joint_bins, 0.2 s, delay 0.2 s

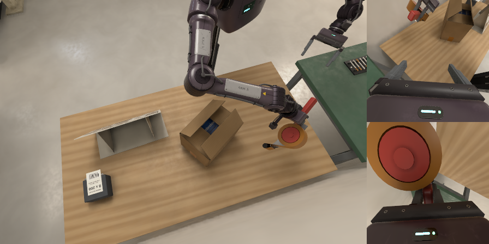R joints 71 47 -89 93 -33 -8 33, 613 -89 274, 47 51 -72, -86 10 -49, 22. L joints 84 79 -95 118 -43 20 59, 456 177 354, 20 -68 -70, -96 -27 0, 109. Torso joints 916. Base. Camera 543 -695 1069, -31 22 -92, 63 77 -3

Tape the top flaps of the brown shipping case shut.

117 134 149 112 148 157 180 0 128 128 128 128 128 128 128 254 128 128 128 128
